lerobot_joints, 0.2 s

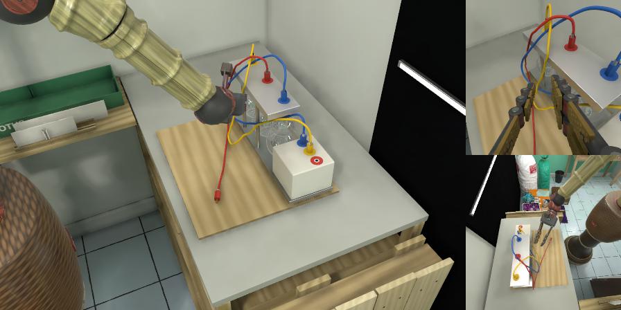R joints 8 9 74 61 93 44 46, 720 96 1079, 55 62 -56, 74 -67 -2, 28. Torso joints 411. Camera 240 -734 1773, 36 64 -68, 85 -53 -6
{"j1.pos": 8.0, "j2.pos": 9.3, "j3.pos": 74.0, "j4.pos": 60.8, "j5.pos": 93.4, "j6.pos": 43.7, "j7.pos": 46.1, "grip.pos": 22, "t1.pos": 411.5}

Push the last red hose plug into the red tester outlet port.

{"j1.pos": 6.1, "j2.pos": 14.0, "j3.pos": 61.7, "j4.pos": 68.7, "j5.pos": 67.0, "j6.pos": 36.1, "j7.pos": 64.9, "grip.pos": 23, "t1.pos": 411.4}
